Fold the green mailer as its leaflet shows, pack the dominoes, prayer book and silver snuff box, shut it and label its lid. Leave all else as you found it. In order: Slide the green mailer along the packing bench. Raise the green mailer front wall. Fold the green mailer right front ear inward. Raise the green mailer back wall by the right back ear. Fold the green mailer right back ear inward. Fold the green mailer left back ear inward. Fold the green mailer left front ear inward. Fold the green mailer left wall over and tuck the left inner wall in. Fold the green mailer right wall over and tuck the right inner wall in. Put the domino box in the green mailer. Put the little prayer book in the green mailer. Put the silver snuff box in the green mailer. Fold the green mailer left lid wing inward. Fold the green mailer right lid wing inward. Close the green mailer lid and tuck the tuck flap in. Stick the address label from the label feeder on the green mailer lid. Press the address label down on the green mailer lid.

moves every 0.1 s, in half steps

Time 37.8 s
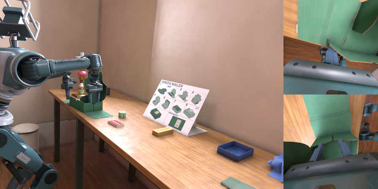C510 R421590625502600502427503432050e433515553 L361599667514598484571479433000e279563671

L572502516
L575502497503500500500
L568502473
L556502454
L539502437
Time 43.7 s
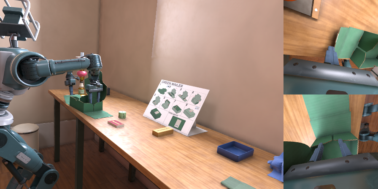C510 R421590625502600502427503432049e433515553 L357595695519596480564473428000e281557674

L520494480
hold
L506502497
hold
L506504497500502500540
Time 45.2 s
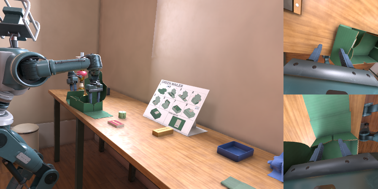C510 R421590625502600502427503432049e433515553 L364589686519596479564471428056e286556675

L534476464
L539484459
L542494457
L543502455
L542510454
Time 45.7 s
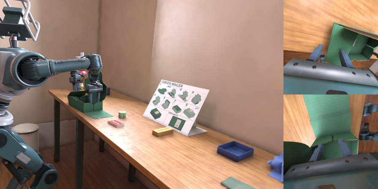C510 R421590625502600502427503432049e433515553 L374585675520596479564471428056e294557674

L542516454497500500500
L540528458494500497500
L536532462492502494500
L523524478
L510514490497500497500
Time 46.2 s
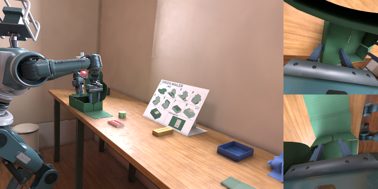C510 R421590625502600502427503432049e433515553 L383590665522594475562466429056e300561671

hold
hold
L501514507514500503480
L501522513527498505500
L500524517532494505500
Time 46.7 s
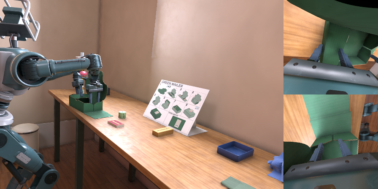C510 R421590625502600502427503432050e433515553 L383591666522596484563474427049e300561671

L501526518534494503500
L505528520537496500500
L507528521535498496500
L508530523534498492500
L507538527533496491500
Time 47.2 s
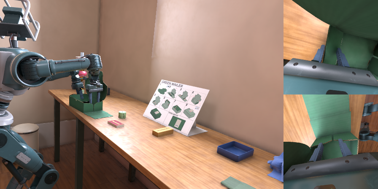C510 R421590625502600502427503432050e433515553 L385595668525596514565494424039e299562671

L505550528530496485500
L510544524524498479500e466518497
L505530517517498486500
hold
hold
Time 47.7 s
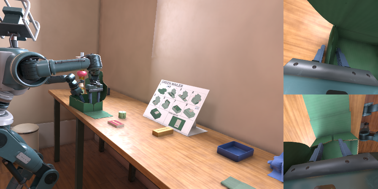C510 R421590625502600502427503432050e433515553 L386602671536588531566499425037e294565670

hold
R497518497 L494508514500500503463
R499504501 L490508518
R499500501 L488506520503498503500
hold
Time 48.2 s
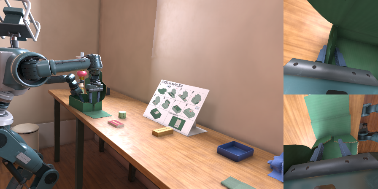C510 R421590625501600500427501432049e433515554 L385603673535588531566499425025e293565670

L497502506
hold
hold
hold
hold
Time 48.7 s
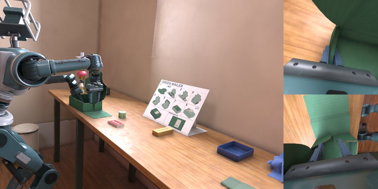C510 R421589625500600500427500432049e433515554 L385603674535588531566500425012e293565670

hold
L500500500
hold
hold
hold
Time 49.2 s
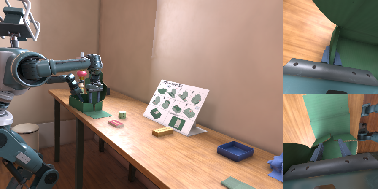C510 R421590625500600500427500432049e433515554 L385603674535588531566500425009e293565670

L500500500
R500500497 L499498499
hold
hold
hold
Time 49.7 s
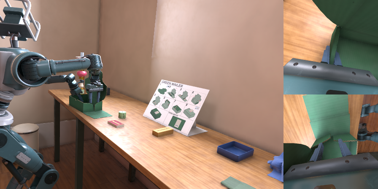C510 R421589624500600500427500432049e433515553 L385603674535588531566501425009e293565670

hold
L500508500499500499508
L500514500
L499518501500500500508
L497526503
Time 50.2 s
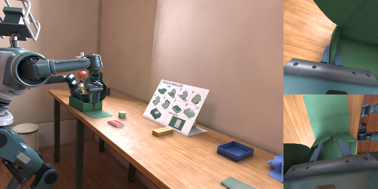C510 R421589624500600500427500432049e433515553 L385603674536588531566500425010e292565670

L496530504
L494536506
L493540507
L493542507
hold
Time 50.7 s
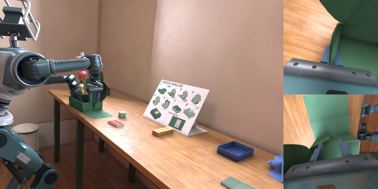C510 R421589624500600500427500432049e433515553 L384605674535589530567500425010e292565670

hold
hold
R500488503500500500460 L497522506501500499490
R501476501500498500460 L499510501
R509470494500486500460 L500508503
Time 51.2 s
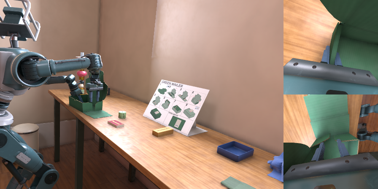C510 R421587624500600500427500431037e433514553 L384605674534589530567499425009e292566670

R514474483499472501463
R523484466500458500500
R533496454500446500500
R536502451500442500500e518500449
R536506454499442501500e515502452
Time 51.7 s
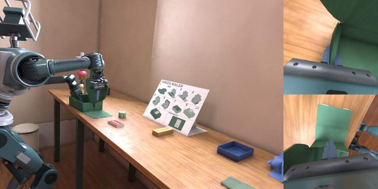C510 R427583615500600500459500409000e437513543 L384605674534589530567500426009e292566670

R536508454500442500500e513506454
R536512454500442500500
R536514457500440500500
R536516459497440500500
R537520458499440499500
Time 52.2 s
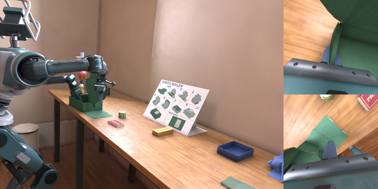C510 R437586603500600500512500401000e440516530 L384605674534589530567500425009e292565670

R536522459500442500500
R539524457500440500500
R537528458499442501500
R530540465500452500500e502512476
R520548478500464500500e502516487
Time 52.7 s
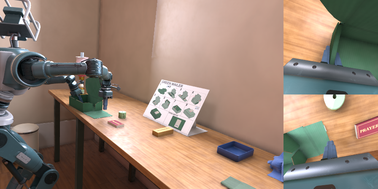C510 R446594592500600500559500419000e441520520 L384605674534589530567500425009e292565670

R510552490499480499500e501518499
R503550497
R501532501500498500500
hold
hold
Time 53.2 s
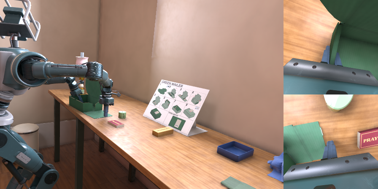C510 R448603591500600500567500425000e441524521 L384605674534589530567500425009e292565670

R499500501
R499502501 L500508500
R499510501
R500520503500502500500
R500524503
R499522504
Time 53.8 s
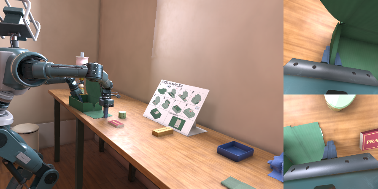C510 R448607591500600500566500425000e442525522 L384605674534589530567500425009e292565670

R494514508
R489512514
R486510517
R483510520
R487506515
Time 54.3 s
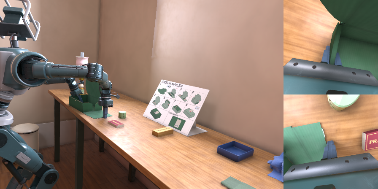C510 R447607593501600499565499424000e442526524 L384605674534589530566500425009e292565670

R490502510 L501508501503500497500
R493494507
R493486507503500503500
R493476510508500506500
R491472511514500511500
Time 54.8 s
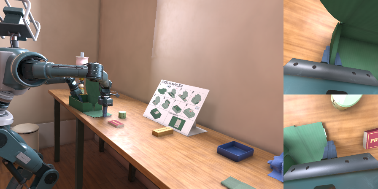C510 R446605594499600501565501424000e441525523 L384605674534589530566500425009e292565670

R489470514520500517500
R486468517522498520500
R481470521524498522500
R478472524522498520500
R476476527517500514500
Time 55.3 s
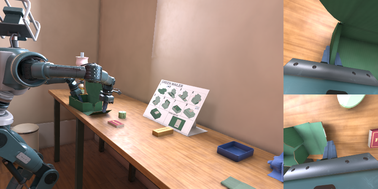C510 R443597597484597519563524427000e441526515 L384605674534589530567500425009e292565670

R474480525
R481490518
hold
R496502504
hold
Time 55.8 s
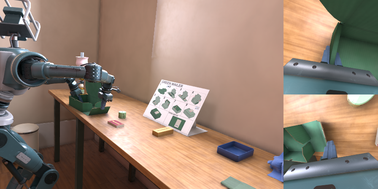C510 R440594600482596522562529427000e441526516 L384605674534589530566500425009e292565670

hold
R494504506501498501540
R491506508501498501540
R490506513500500500540
R489502514500500500540
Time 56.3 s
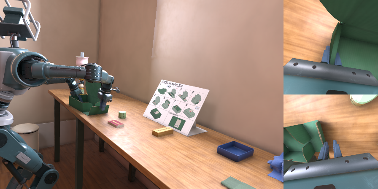C510 R439595601481596522563529428021e441526517 L384605674534589530566500425009e292565670

R489494514499500501535
R487488515e500486514
R484480518
R483474520
R478472524
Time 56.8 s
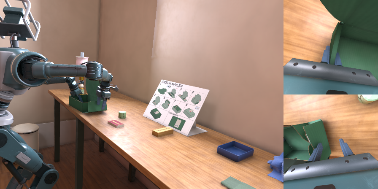C510 R435591605481596522562529427056e441523520 L384605674534589530566500425009e292565670

R474470531
R468474539
R464482543
R461492546
R460500548
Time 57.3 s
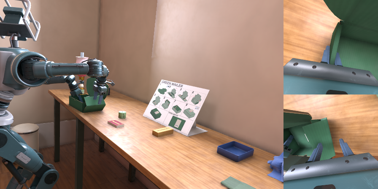C510 R427585615481596522563529427056e441521530 L384605674534589530566500425009e292565670

R460508548
R461516546
R461526543506500503500e492510538
R467530538508500506500e494514528
R480522522506498506500
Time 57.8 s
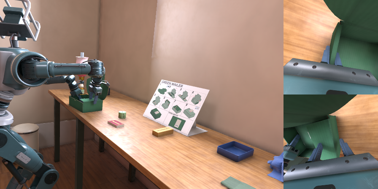C510 R417589627479595525562533428056e439523541 L384605674534589530566500425009e292565670

hold
hold
R500502500
hold
R500504500499502499480
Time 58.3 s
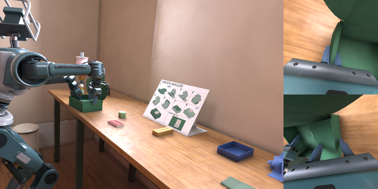C510 R416590628478594526562534429056e439524541 L384605674534589530566500425009e292565670

R504510499496502487500
R511518497493504473500
R514522497492504466500
R514524500492504466500
R518524502495504466500
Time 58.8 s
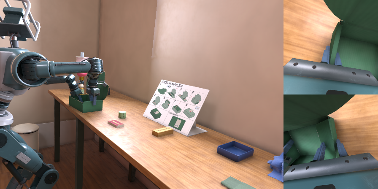C510 R418594627499598521565516426037e437519546 L384605674534589530566500425009e292565670

R518522504499502465500
R518524504503502463500
R518526507508502465500
R518530510515502469500
R517534512519500473500
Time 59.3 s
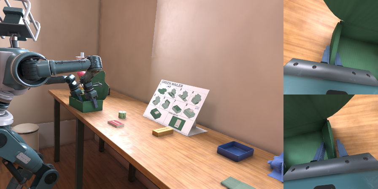C510 R422600629529592526566500425037e434518553 L384605674534589530566500425009e292565670

R513526504513500485500
hold
hold
hold
L500500500500500500500
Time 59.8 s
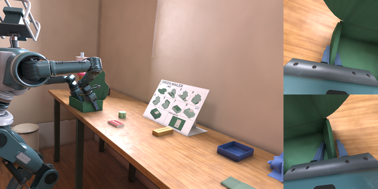C510 R423603630535588531566500425037e434519554 L384605674534589530566500425009e293566670

hold
hold
hold
L500500500
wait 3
R503502497500502500463 L500500500500500500519
R506502494
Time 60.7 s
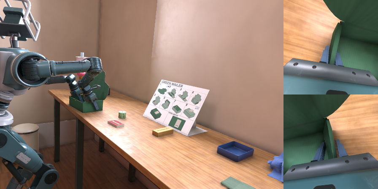C510 R423603630535588531566501425031e434519554 L384604674534589530566500425017e293565670

R510502490 L500500500
R510502490 L500488503503500497500
L500470503504500496500
L500444500
L500426500
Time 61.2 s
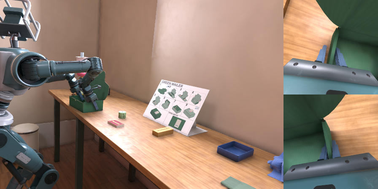C510 R425603628536588531565500424010e434519552 L384598674535588531567500425028e293564671

R500500500 L500414500
L500416500
L500446500
hold
hold
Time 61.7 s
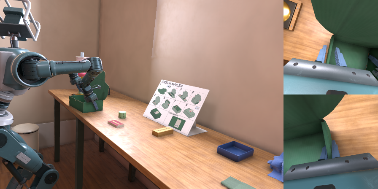C510 R425603628536588531565500424009e434519552 L384582674535588531566500425028e296558673

hold
hold
R500498500
hold
R499498501
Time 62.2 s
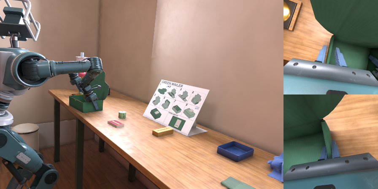C510 R425603628536588531565500424009e434519552 L384582674535588531567500425028e296558673

R499498501500500500500
hold
hold
R501506499500500500508
R501514499
